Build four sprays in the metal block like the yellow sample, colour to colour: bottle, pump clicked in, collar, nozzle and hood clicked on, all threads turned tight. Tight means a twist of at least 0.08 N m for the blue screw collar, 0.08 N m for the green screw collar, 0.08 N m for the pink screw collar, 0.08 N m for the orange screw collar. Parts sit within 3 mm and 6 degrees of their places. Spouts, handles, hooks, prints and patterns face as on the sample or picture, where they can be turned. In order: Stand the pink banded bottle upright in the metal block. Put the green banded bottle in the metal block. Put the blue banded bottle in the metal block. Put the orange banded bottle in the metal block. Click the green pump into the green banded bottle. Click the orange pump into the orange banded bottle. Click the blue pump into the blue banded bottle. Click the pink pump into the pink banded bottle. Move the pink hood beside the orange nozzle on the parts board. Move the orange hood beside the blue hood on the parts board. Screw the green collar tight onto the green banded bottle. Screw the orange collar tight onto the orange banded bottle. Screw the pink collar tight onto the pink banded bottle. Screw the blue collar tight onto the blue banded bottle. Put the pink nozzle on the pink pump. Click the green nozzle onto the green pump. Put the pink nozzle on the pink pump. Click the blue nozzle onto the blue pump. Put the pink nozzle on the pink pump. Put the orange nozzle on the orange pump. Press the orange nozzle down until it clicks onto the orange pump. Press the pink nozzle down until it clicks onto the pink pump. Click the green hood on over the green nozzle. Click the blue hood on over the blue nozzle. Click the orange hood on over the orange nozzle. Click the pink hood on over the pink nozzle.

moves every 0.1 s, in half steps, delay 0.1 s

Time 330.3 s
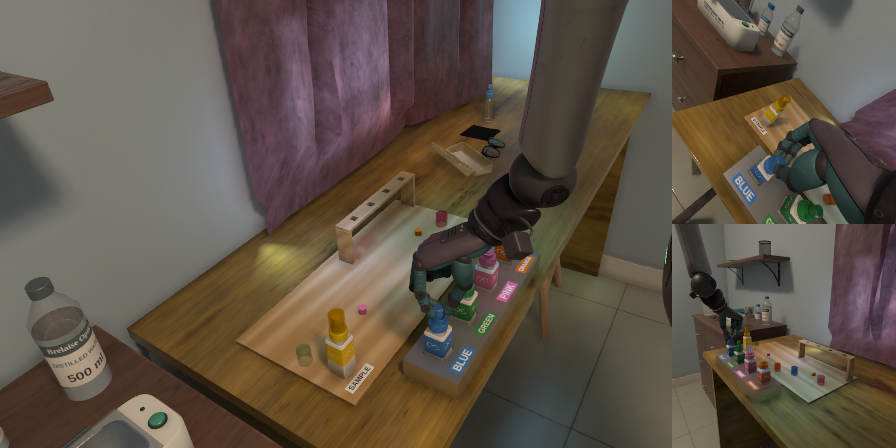C532 R526627393497600496403498525004t515537623i524558626m506554624r489543556l478541551e554491371

hold
hold
R502496501
hold
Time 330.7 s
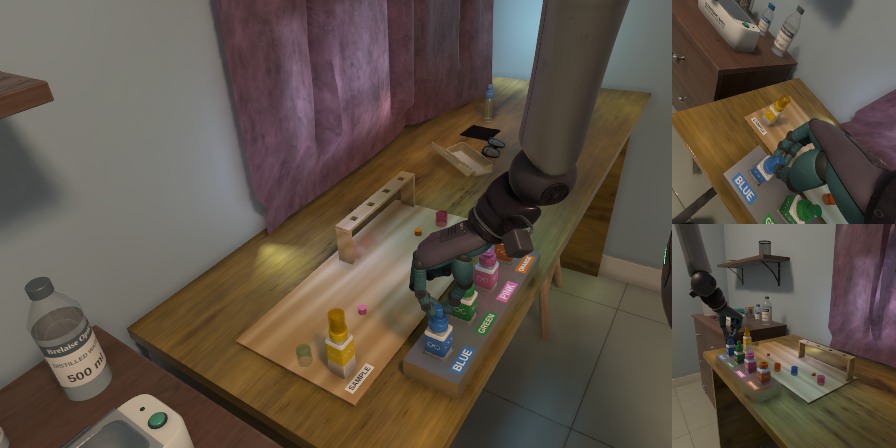C532 R526627393498600496403499525004t515537623i524558626m506554625r489543556l478541551e555490371

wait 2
R504502501
R504504501
hold
R502502501t502515495i497488496m500495497
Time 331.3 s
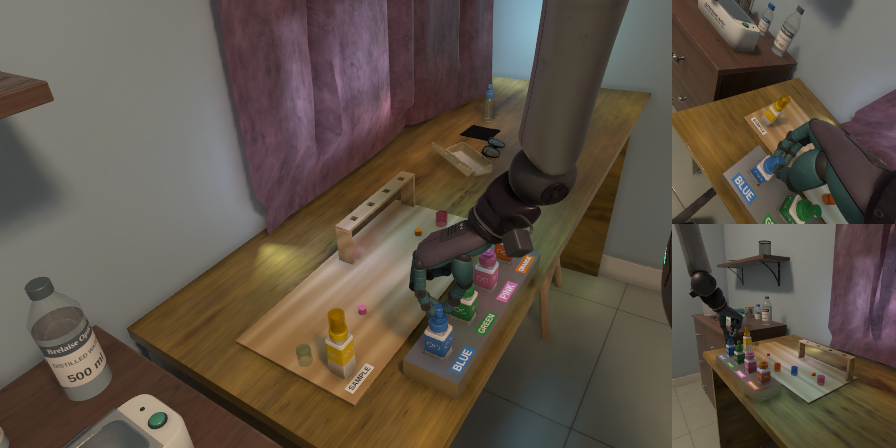C532 R526627393498600496403499525004t515537623i524558626m506554625r489543556l478541551e555490371

Rt501505499i499496499m500498499
R503498499t500499500i500501500m500501500
R503488499t500497500i500503500m500503500
R501474503500502500500t500495499i500505499m500505500
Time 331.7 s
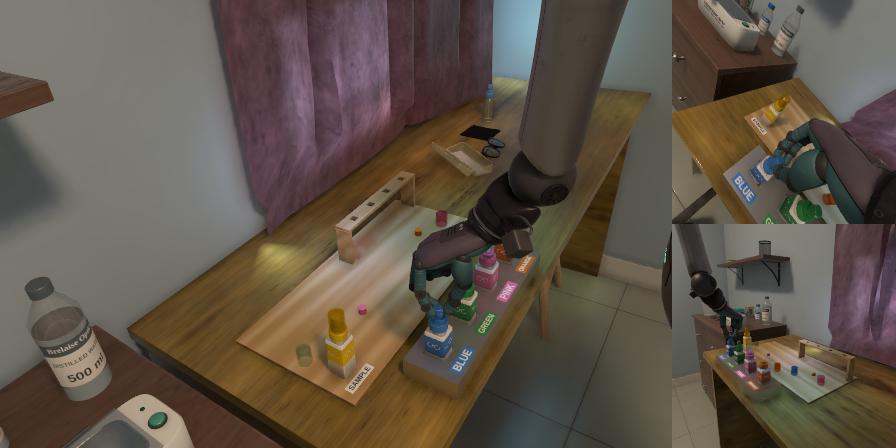C532 R526627393498600496403499525006t515536624i525559626m506555625r489543556l478541551e554491371

R490460513500514500500t500493500i499505499m500510500r500499502l500499501
R476454529500532500500r500498506l501498506
R453468553501558498500t500498501i499502500m500505501r500499505l500499504
R435490573503582497500t500499500i500501500r500499503l500499503
